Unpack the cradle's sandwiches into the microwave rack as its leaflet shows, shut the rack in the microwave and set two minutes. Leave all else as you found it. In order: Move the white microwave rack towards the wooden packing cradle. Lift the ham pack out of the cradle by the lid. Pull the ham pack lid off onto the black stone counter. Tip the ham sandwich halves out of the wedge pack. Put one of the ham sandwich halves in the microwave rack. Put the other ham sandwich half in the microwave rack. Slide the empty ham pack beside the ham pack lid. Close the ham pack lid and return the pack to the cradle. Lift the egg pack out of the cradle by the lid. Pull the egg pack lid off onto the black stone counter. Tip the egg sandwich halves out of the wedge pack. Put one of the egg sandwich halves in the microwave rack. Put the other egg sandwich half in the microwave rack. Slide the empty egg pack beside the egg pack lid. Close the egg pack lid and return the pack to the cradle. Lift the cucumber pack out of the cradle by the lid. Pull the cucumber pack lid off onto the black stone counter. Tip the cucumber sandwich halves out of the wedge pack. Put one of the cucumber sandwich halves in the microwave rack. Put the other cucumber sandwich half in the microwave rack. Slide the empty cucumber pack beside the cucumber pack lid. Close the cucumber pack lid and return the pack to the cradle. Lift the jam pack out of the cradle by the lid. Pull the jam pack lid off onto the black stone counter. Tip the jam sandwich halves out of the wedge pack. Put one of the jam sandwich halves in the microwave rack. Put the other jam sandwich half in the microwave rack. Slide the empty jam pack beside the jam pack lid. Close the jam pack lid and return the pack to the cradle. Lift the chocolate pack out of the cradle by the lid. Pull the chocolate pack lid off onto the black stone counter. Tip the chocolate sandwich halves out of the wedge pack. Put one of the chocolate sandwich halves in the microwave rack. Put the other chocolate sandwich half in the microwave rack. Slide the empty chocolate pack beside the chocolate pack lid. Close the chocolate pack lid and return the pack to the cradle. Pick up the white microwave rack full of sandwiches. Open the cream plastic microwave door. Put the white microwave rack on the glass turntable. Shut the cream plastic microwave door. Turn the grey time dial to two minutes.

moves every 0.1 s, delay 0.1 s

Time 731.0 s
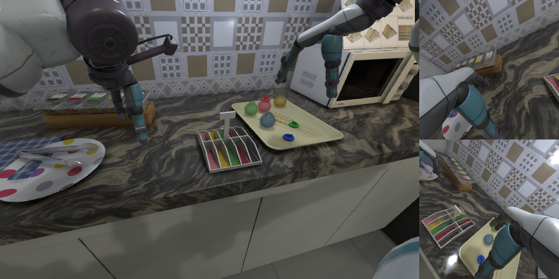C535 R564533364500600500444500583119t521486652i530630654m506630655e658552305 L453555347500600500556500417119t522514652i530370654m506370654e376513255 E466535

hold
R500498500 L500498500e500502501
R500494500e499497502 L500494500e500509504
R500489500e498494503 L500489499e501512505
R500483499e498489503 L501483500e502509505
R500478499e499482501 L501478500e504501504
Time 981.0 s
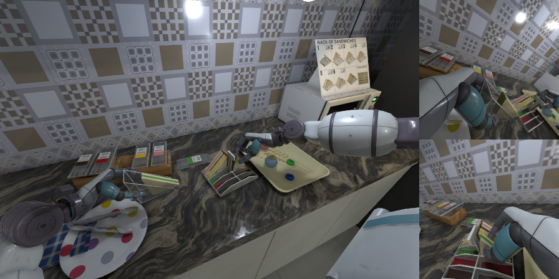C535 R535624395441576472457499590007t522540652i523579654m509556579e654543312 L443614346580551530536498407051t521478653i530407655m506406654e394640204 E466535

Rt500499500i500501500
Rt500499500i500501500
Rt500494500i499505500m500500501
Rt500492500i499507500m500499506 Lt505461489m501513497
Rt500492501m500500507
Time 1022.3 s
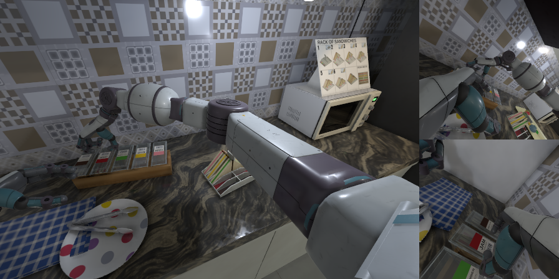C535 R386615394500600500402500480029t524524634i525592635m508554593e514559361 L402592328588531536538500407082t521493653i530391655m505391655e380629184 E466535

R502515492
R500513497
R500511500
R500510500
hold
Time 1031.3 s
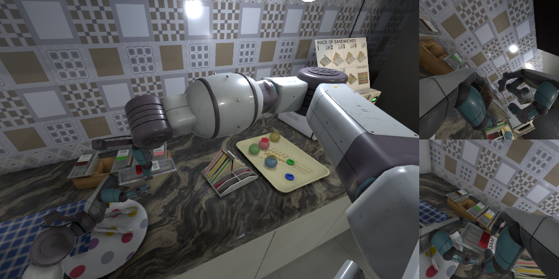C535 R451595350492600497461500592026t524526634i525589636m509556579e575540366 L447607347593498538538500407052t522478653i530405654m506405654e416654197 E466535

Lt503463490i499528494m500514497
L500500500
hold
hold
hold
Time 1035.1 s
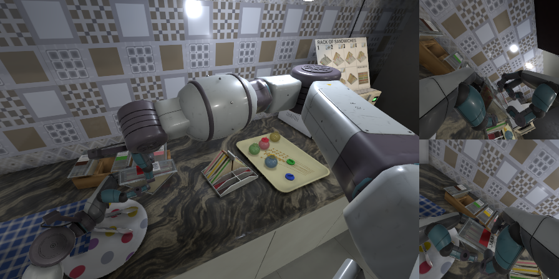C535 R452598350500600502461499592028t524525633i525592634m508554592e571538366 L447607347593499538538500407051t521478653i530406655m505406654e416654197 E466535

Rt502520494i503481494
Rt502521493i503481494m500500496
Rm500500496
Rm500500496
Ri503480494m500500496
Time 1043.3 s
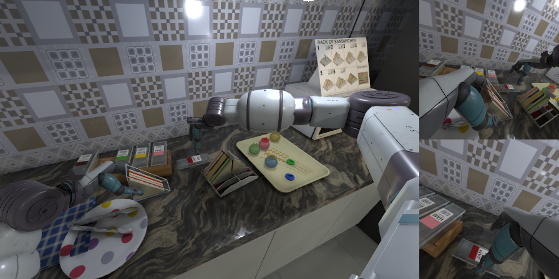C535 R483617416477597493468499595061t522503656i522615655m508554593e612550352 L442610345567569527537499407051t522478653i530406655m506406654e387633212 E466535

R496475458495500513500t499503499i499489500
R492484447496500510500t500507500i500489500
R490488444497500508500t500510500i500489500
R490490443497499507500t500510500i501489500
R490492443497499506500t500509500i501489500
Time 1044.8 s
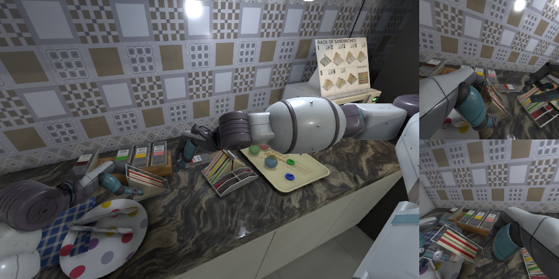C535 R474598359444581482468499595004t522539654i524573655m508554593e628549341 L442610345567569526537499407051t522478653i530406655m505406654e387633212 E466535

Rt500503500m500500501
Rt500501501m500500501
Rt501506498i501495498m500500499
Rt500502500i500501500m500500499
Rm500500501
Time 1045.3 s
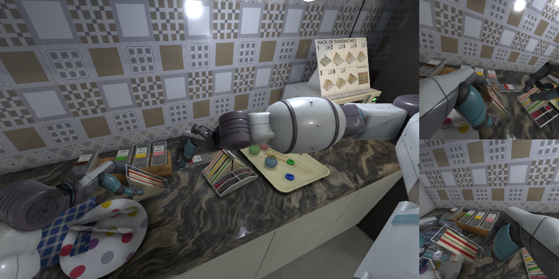C535 R474598359444581482468499595000t522543653i524571655m508554593e628549341 L442610345567569527537499407051t522478653i530406655m505406654e387633212 E466535

R497503498499500502500m500500501
R493509496498499505500
R490513495497499508500 L500496500499500504500
R490514496496499508500 L501488500496500510500
R492510497497500507500 L502481501494500515500
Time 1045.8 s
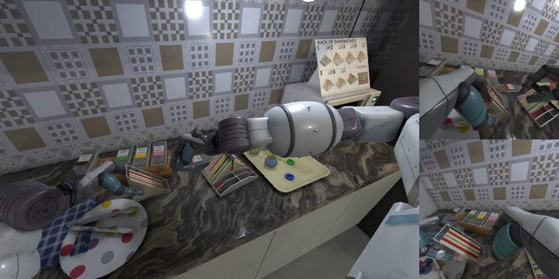C535 R471601358440577479467500594000t521544653i524572655m508554593e628551341 L442609345566570526538499407051t522478653i530406655m505406654e387633212 E466535

R495507498498500505500 L503480502492500517500
L504480502492500517500
R500501500 L505479502493500517500
L505480502493500518500
L507481502492500518500
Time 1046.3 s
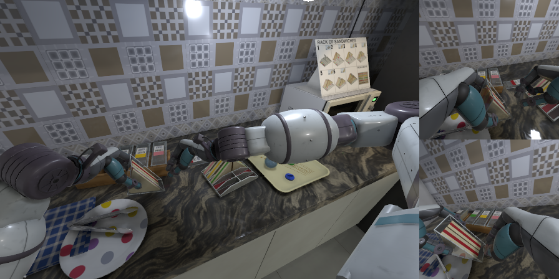C535 R468604357435572477467500594000t521544653i524573655m508554593e628553341 L443601345544588517538499408051t522478653i530406655m505406654e380619230 E466535

L506485502494500514500
R500500500 L503492502
hold
hold
R499499499501500499500 L498503499501501496500
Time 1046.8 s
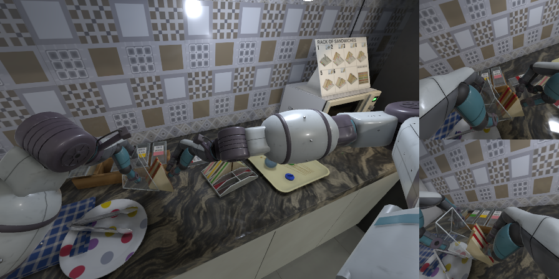C535 R468604357435572477467500594000t521544653i524573655m508554593e627553341 L444595346526596510539499408051t522478653i530407655m505406654e379609243 E466535

R499499500502500496500 L496510498504501490500
R498499500503500493500 L494516497506500486500
R497498499503500492500 L493517497507500484500
R497498499504500492500 L494517497507500483500
R498499499504500492500 L496518498507500483500
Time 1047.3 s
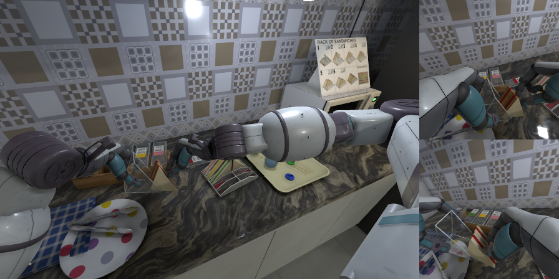C535 R468604357440578479467500594000t521544653i524573655m508554593e625553343 L442600345541590516538499407051t522478653i530407655m505406654e380618232 E466535

R499499500503500492500i499500500 L498519499507500483500
R499499500503500492500 L498518499507499484500
R498499499503500492500e487494510 L499519499507499484500
R498499499504500492500 L500519500507500483500e516523468
R499498499503500494500 L500515500506500487500
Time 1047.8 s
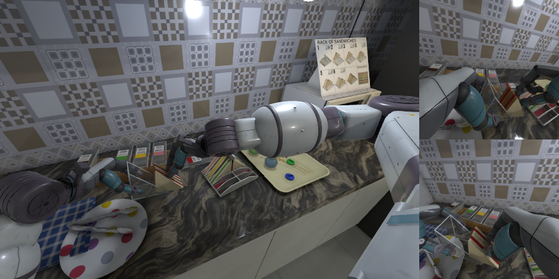C535 R468604357451586484467499594000t521544653i524573655m508554593e619551347 L442609345564572525538499407051t522478653i530407655m505406654e386632214 E466535

R501499500 L499507500504499493500
R502498501500500499500
hold
Ri500499500
Ri500499500
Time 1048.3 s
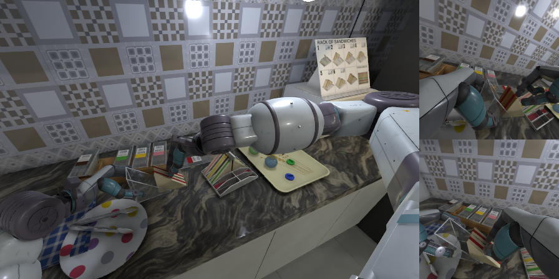C535 R468603357456589486467498594000t521544653i524573655m508554593e616550349 L442612345572562529538500407051t522478653i530407655m505406654e390636207 E466535

Ri500500499
Ri500501500
Ri500501500
hold
hold
R499501503t500496500i499504500
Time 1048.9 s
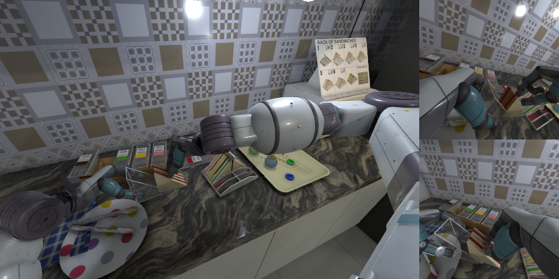C535 R468603357456589486467498594000t521544653i524573655m508554593e617550349 L442612345572562529538500407051t522478653i530407655m505406654e390636207 E466535

R498501506t500492500i499507500
R498502508t500489500i499510500
R498502508t500489500i499510500
R498501506
R498500504501500500500 Lt502462490m501513496
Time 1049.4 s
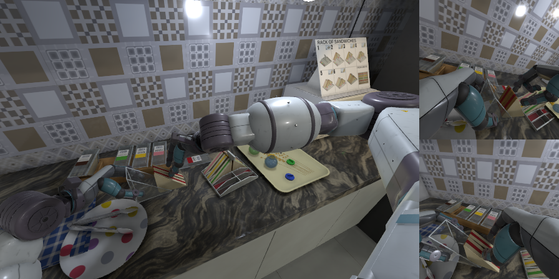C535 R468604360456589486467498594017t521532653i523584655m509554593e616550349 L442612345572563529538500407051t522478653i530407655m505406654e390636207 E466535

R494500500
R490501497
R487500495
R486500495
R486500494
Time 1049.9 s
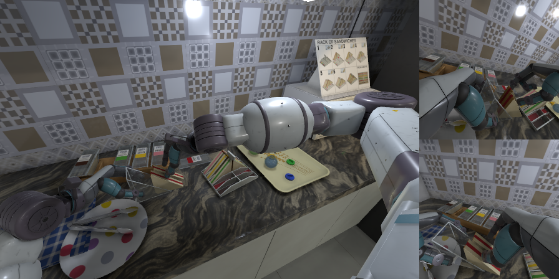C535 R463604360456589487467498594020t521530653i523586655m509554593e612551352 L442612345572563529538500407051t521478653i530407655m506406654e390636207 E466535

R489500494
R494499496
R499499499
hold
hold
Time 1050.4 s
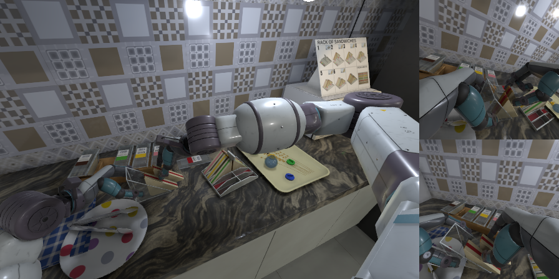C535 R460604358456589487467498594020t521530653i523586655m509554593e607552354 L442612345572562529538500407051t521478653i530407655m506406654e390636207 E466535

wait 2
Rt500504500i500496500
Rt500505500i500495500
Rt500505500i500495500 Lt504462490
Rt500504500i501495500
Rt500504500i501495500
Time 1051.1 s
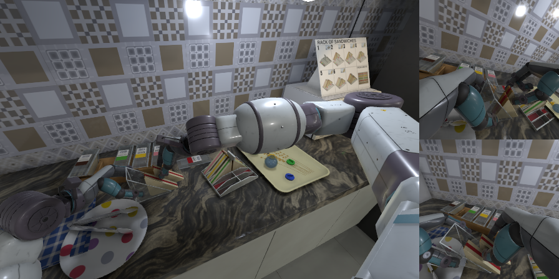C535 R460604358456589487467498594013t521534653i523582655m509554593e607552354 L442612345572562529538500407051t521478653i530407655m506406654e390636207 E466535

Ri501495500
Rt500499500i500495500
Rt500502499i500497499m500500499
Rt501506498i501494498m500500496
Rt501509498
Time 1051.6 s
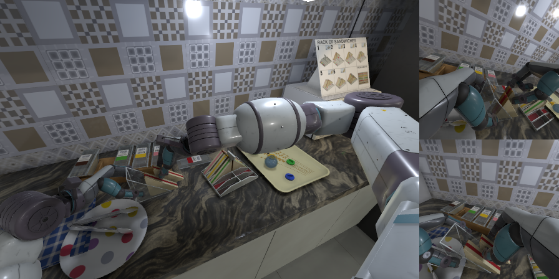C535 R460604358456589487467498594010t521535653i524576655m509554593e607552354 L442612345572562529538500407051t521478653i530407655m506406654e390636207 E466535

Ri501494498m500500496
Rm500500496
Rm500500496
Rm500500496
hold
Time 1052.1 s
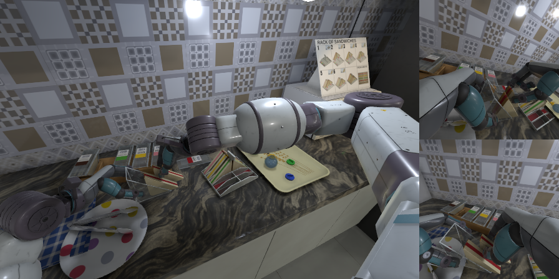C535 R460604358456589487467498594007t522538653i524575654m509554587e607552354 L442612345572562529538500407051t521478653i530407655m506406654e390636207 E466535

Rm500500496
R502497500 Lt505462490
R504492501m500500496
R508483503e509489496
R513474506m500501497e514485493
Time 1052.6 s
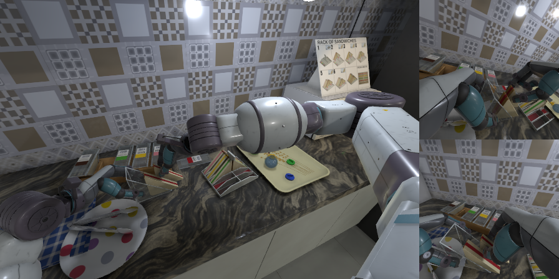C535 R461602358456589487467498594006t522538653i524575654m509554581e608552354 L442612345572562529538500407051t522478653i530407655m506406654e390636207 E466535

R521469509499499500500e526485486
R532471512499498501500e537488477
R543478514498497503500e550491466
R552488515497497504500
R556490517497496505500
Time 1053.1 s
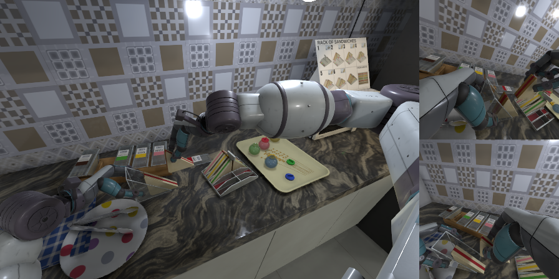C535 R474590363455588485465498594007t522538653i524575654m509555578e624545345 L442612345573562529538499407051t522478653i530407655m506406654e390637207 E466535

R557493518497496505500
R557493518497496506500 L500501500500500499500
R556493518497496506500 L499501500501500497500
R556494519497496505500 L500503500502500494500
R555498522497497505500e527500459 L500505500504500491500
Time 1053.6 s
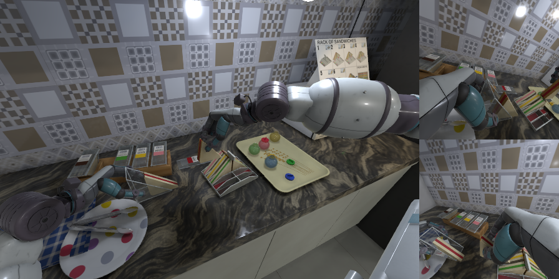C535 R502585371449583478459499591007t522538652i524575654m509555578e649544318 L442612345573561530538499407051t522478653i530407655m506406654e390637207 E466535

R554502525497498505500 L501506500504500491500
R552505528497499505500 L501504500503500494500
R551509529497500504500 L501501501501500496500
R550510530497500504500e509504482 L500501501501500497500
R542517525498500503500
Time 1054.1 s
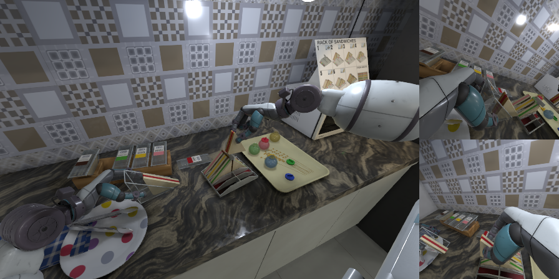C535 R529586383442577472456499590007t522538652i524575654m509555578e660544301 L443614346580550532538500407051t522478653i530407655m506406654e394641203 E466535

R528531516498500503500
R513537507498500502500
R502535501499500502500
R496523498
R496514497
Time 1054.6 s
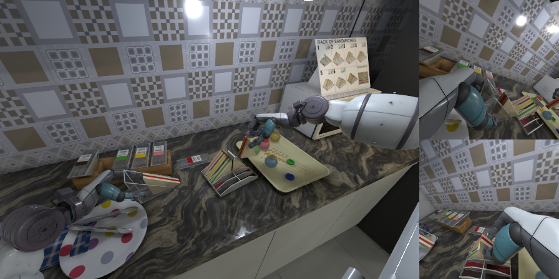C535 R542599390438573470456500590007t522538652i524575654m509555578e661545298 L443613346581549533538500407051t522478653i530407655m506406654e395641202 E466535

R498506498
hold
hold
hold
hold
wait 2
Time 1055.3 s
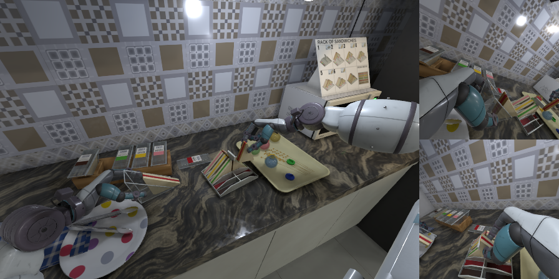C535 R541603390438573470456500590007t522538652i524575654m509555578e661545299 L443613346581549533538500407051t522478653i530407655m506406654e395641202 E466535

hold
R500510500498500499500
R499520500497500500500
R499530501496500502500
R500532502496500504500
R502528501497500503500
R502520501499500502500
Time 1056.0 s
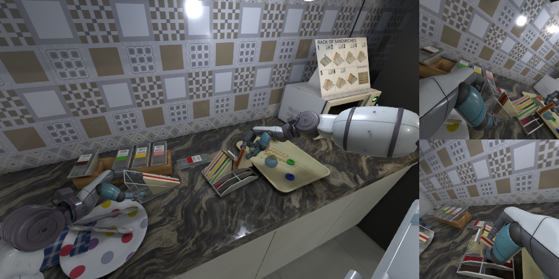C535 R540614390437570466456503589007t522538652i524575654m509555578e659546303 L443614346581549533538500407051t522478653i530407655m506406654e395641202 E466535

R500514500
R499511499501500499500
R498508498502500496500
R497505498503500495500
R497503498503500494500
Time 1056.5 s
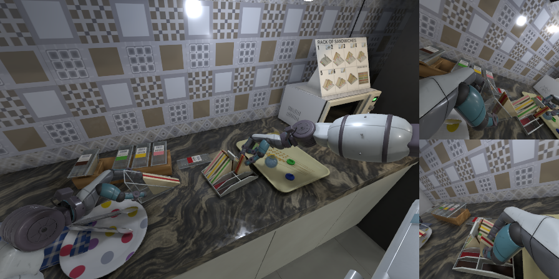C535 R540621390437570466455503589007t522538652i524575654m509555578e658546305 L443613346581549533538500407051t522478653i530407655m506406654e395641202 E466535

R497502498503500494500
R497502498503500495500
R497502498504500495500
R498501499503500496500
R498500499502500497500
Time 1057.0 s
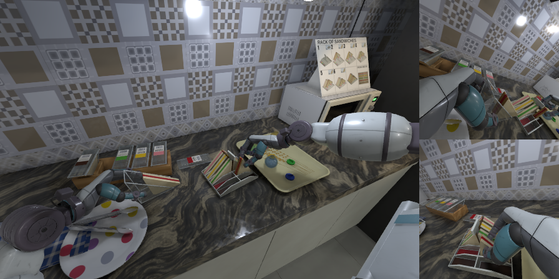C535 R539623389444577470456503590007t522538652i524575654m509555578e657545306 L443613346581549533538500407051t522478653i530407655m506406654e395641202 E466535

R499500499501500498500
R499501499501500498500
hold
hold
Lt503462490
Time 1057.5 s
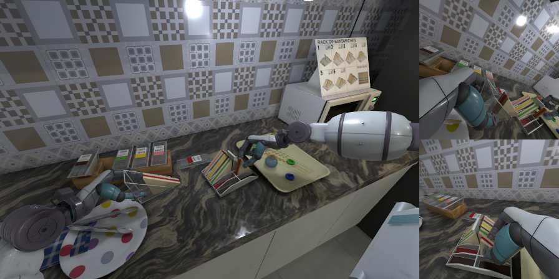C535 R539624389447580472456502590007t522538652i524575654m509555578e657544306 L443613346581549533538500407051t522478653i530407655m506406654e395641202 E466535

hold
Rt500504499i500496499
Rt500501500i500499500
Rt500499500i500501500
hold
Rt500499500i500501500
Rt500499500i500501500
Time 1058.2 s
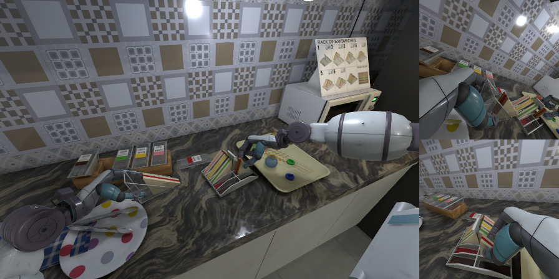C535 R539624389447580472456502590009t521537653i524577654m509555578e657544306 L443613346581549533538500407051t522478653i530407655m506406654e395641202 E466535

Rt501497500i500503500
Rt501492500i499509500m500499503
Rt500493500i498511500m500500505
Ri499508500m500500507
Ri499506500m500500507
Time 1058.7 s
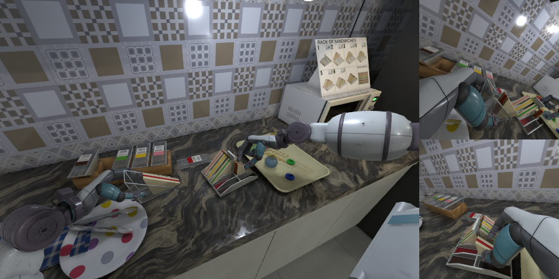C535 R539624389447580472456502590020t522530653i523585654m509555582e657544306 L443613346581549533538500407051t522478653i530407655m506406654e395641202 E466535

Ri499504500m500500507
R500499501i499503501m500500503
R505491503m500500503e503503495
R509481505m500500503
R505466503i500499500
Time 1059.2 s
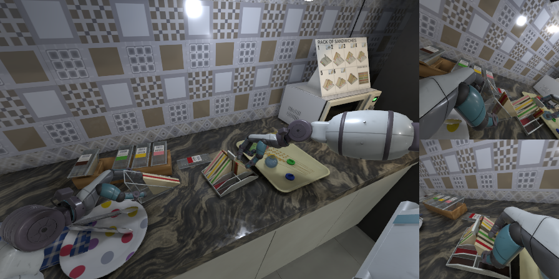C535 R540621389447580472456502590023t521529653i522590655m509555590e658544305 L443614346581549533538500407051t522478653i530407655m506406654e395641202 E466535

R495457497i500497500m500500502
R479457489499501502500
R467466482498502504500m500500501
R457480477498502506500
R453491475497503507500e493503513
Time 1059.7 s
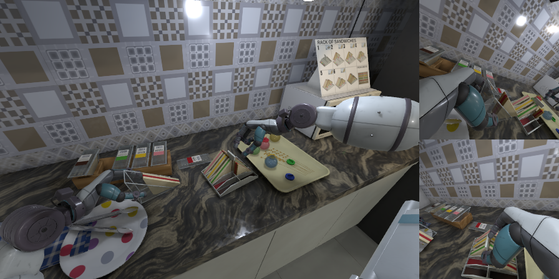C535 R531603385444578472458502591022t521528653i522588655m509554592e659543302 L443613346581549533538500407051t522478653i530407655m506406654e395641202 E466535

R450498473496503508500e491504517
R449500473497503508500e489504520
R449503472497503507500
R449504473497502507500
R449503474498502507500
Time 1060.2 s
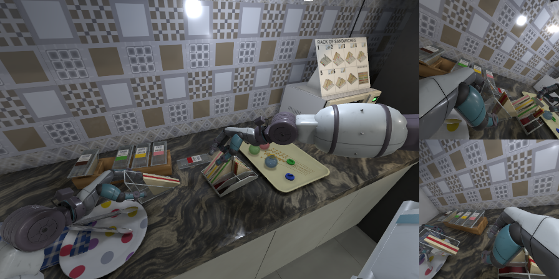C535 R505602371433569471462502592022t521528653i522588655m509554593e654545311 L443614346581549533538499407051t522478653i530407655m506406654e395641202 E466535

R450506474498502506500
R449506473498503505500
R451505475498503505500
R460504480498502505500
R471502486499501504500e480505521
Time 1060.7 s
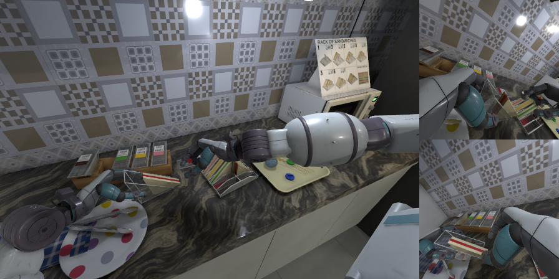C535 R479604358426561471465502594022t521528653i522588655m509554593e641549328 L443613346581549533538500407051t522478653i530407655m506406654e395641202 E466535

R484501492
R492500496500501501500
R498502498
hold
hold
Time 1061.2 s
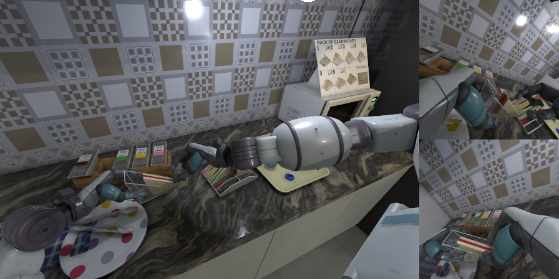C535 R472605356424559472466501594022t521528653i522588655m509554593e634551335 L443614346581549533538500407051t522478653i530407655m506406654e395641202 E466535

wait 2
R497506498501502500500
R494512496501504500500
R492515494501503500500
R492513496
R493512497
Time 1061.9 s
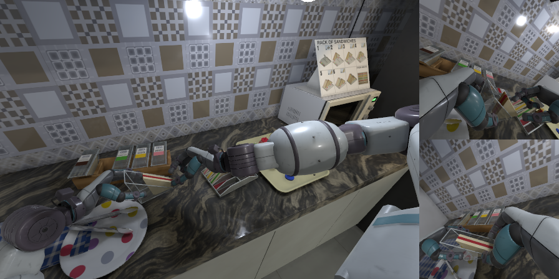C535 R470609354423559475470501595022t521528653i522588655m509554593e632554337 L443614346581549533538500407051t522478653i530407655m506406654e395641202 E466535

R494510497
R496506498
hold
hold
hold
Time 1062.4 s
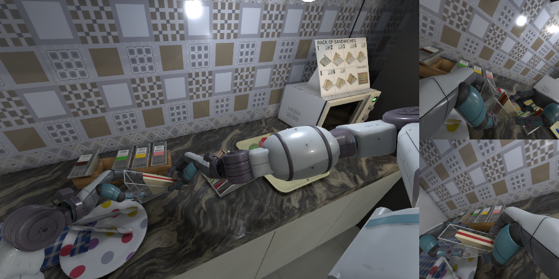C535 R468613353423559476470500595022t521528653i522588655m509554593e629556339 L443614346581549533538500407051t522478653i530407655m506406654e395641202 E466535

Rt500502501i501494500
Rt500504501i501493500
Rt500504500i501493499
Rt500506500i501493500
Rt500505500i501494500
Rt500504500i500501500
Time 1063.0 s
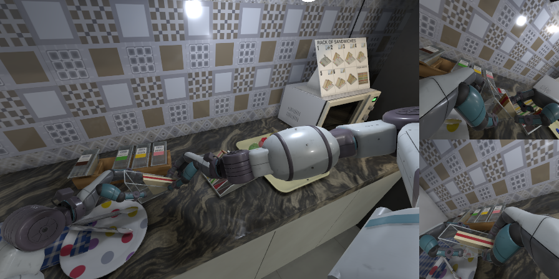C535 R468613353423559476470500595013t522534653i523579655m509555593e629556339 L443614346581549533538500407051t522478653i530407655m506406654e395641202 E466535

Rt500505500i500502500
Rt500505500
Rt500505500
Rt500501499i500497499
Rt500503499i501493498m500500499
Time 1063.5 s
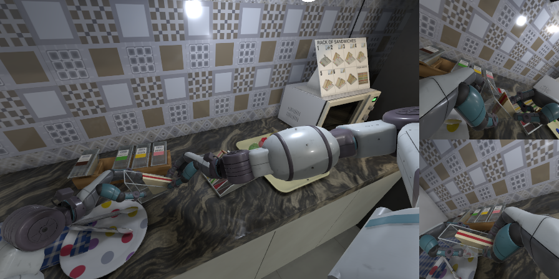C535 R468613353423559476470500595008t522540654i523581656m509555593e629556339 L443614346581549533538500407051t522478653i530407655m506406654e395641202 E466535

Rt500506498i501489497m500499496
Rt500508498i501491498
Rm500500496
Rm500500496
Rm500500496
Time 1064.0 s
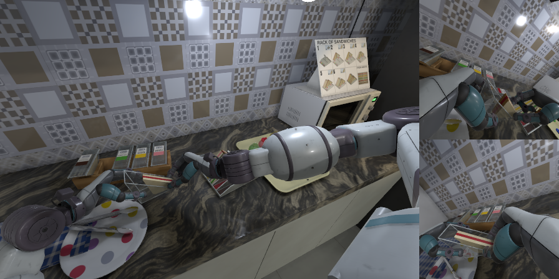C535 R468613353423559476470500595006t522540653i524577655m509554588e629556339 L443614346581549533538500407051t522478653i530407655m506406654e395641202 E466535

Rm500500496
hold
R501497501m500500496
R503493501
R506484502m500500496
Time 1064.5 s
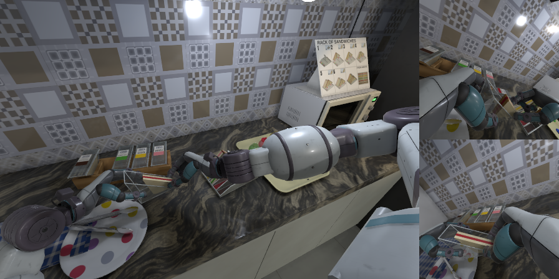C535 R468612354423559476470500595005t521540653i524577655m509554582e629556339 L443614346581549533538500407051t522478653i530407655m506406654e395641202 E466535

R510474503
R513466506501500499500
R515464507502500497500m500502499
R515469507504500492500 L494499500
R514481507506499487500 L483498500500500499500
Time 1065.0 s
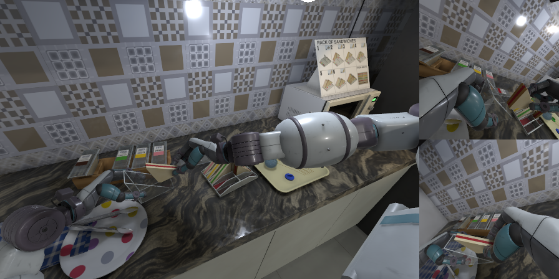C535 R474598356425562477470499595005t521541653i524577655m509555579e636550334 L443614346581549533538500407051t522478653i530407655m506406654e395641202 E466535

R513490507508498484500 L468497499501501498500
R512494507508498482500 L454497499501501497500
R512494506508499482500 L446496499501501497500
R512494506509498482500e492491508 L445495499501501497500
R513495506509498482500 L452495499501501498500
